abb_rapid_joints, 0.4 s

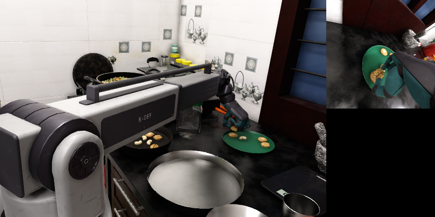R joints -27 87 280 -30 -82 82, 790 289 861, -7 10 -99, 61 -79 -12, 10, tips 17 26 104, 17 69 105, 7 32 73, -8 29 67, -17 31 59. Torso joints 614. Base. Camera 18 -405 1319, 48 80 -35, 86 -50 5
MoveAbsJ [-27.1,87.0,279.7,-29.8,-81.8,82.5], vmax, fine, tool0;
g_MoveTo 9.9;
Set_thumb [17.4,25.8,104.2];
Set_index [17.3,69.0,105.1];
Set_middle [6.7,32.4,73.5];
Set_ring [-8.0,28.5,67.3];
Set_little [-16.7,31.1,59.0];
Set_torso [614.4];
Set_base [0.0,0.0,0.0];

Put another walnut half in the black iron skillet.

MoveAbsJ [-32.7,88.4,197.6,-29.8,-88.9,93.1], vmax, fine, tool0;
g_MoveTo 0.0;
Set_thumb [17.3,30.0,102.3];
Set_index [18.4,64.2,103.1];
Set_middle [6.7,32.1,74.1];
Set_ring [-8.2,28.4,66.5];
Set_little [-16.3,31.3,60.4];
Set_base [0.0,-0.1,0.0];
